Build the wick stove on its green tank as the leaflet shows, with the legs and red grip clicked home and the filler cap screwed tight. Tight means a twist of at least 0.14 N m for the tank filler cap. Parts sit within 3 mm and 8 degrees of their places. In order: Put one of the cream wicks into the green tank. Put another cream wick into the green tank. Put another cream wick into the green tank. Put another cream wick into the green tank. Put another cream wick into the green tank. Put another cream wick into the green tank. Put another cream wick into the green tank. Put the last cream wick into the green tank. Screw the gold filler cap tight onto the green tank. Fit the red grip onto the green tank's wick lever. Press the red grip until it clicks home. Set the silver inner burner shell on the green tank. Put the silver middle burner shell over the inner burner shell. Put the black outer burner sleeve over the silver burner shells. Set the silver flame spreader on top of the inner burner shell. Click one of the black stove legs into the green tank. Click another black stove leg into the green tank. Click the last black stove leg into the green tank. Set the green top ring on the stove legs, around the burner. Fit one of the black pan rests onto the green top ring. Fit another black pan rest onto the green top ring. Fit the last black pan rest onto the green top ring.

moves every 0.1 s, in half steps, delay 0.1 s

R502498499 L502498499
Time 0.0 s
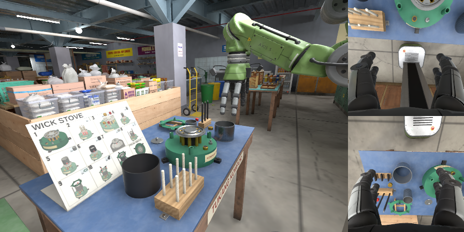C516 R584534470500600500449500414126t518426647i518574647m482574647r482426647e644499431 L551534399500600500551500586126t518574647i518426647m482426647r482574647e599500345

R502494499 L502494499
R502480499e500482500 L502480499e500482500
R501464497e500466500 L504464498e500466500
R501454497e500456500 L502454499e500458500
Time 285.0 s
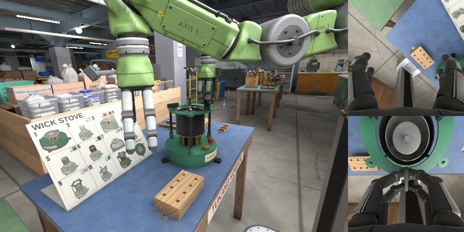C516 R533534427500600500554500584002t519492646i518510646m482509646r482491645e606493435 L480530333500600500480500598126t518583641i518418642m482418642r482583642e553488347

hold
hold
hold
hold
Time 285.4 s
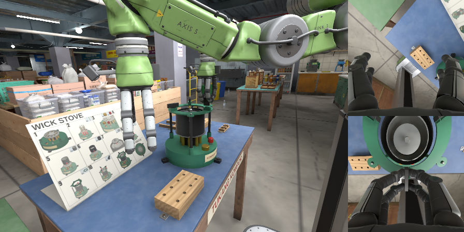C516 R532532427500600500554500584002t519492646i518510646m482509646r482491645e606492435 L480530333500600500480500598126t518583641i518418642m482418642r482583642e553488347

hold
R504500503
hold
hold
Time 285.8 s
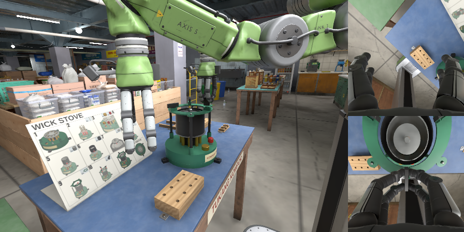C516 R532532428500600500554500584002t519492646i518510646m482509646r482491645e606492435 L480530333500600500480500598126t518583641i518418642m482418642r482583642e553488347

hold
R503500501499498498500
R503502501497498495500
R503510501
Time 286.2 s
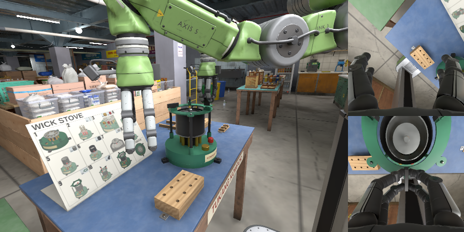C516 R533532428501600500553500585002t519492646i518510646m482509646r482491645e605491435 L480530333500600500480500598126t518583641i518418642m482418642r482583642e553488347

R503520501
R503524501
R504522500
R502514499
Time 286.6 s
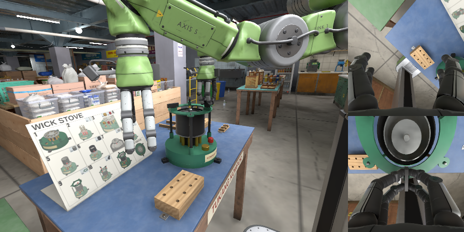C516 R533536428503600499553499585002t519492646i518510646m482509646r482491645e605493435 L480530333500600500480500598126t518583641i518418642m482418642r482583642e553488347

hold
hold
Rt500512494i500482492m500483492r500517492
Rt500504498i500494498m500494498r500506498
R503500501t500499500i500501500m500501500r500499500
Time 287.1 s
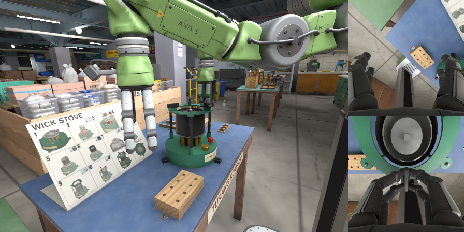C516 R533537428503600499553499585002t519492646i518511646m482510646r482491645e606494435 L480530333500600500480500598126t518583641i518418642m482418642r482583642e553488347

R503498501t500499500i500501500m500501500r500499500
Rt500498500i500501500m500501500r500498500
R503498501t500498500i500502500m500501500r500498500
R503496501t500493500i500505500m500505500r500495500
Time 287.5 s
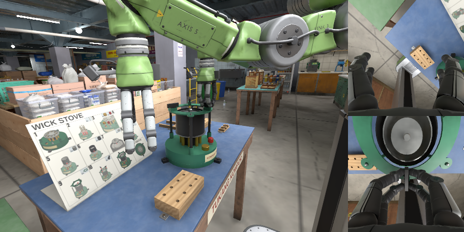C516 R533537428503600499553499585007t519490646i518513646m482512646r482489646e606494435 L480530333500600500480500598126t518583641i518418642m482418642r482583642e553488347

R503492501t500488500i500511500m500512500r500488500
R503472501t500484500i500516500m500516500r500483500
R505454502t500487500
R514454513i500507500
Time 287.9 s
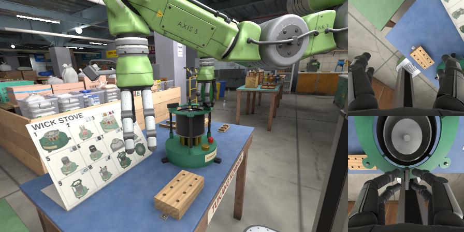C516 R533535428503600499553499585029t519478646i518523646m482522646r482479646e605493435 L480530333500600500480500598126t518583641i518418642m482418642r482583642e553488347

R527466529m500503500
R548482556r500498500
R567496578e560510518
R581506591501500502500
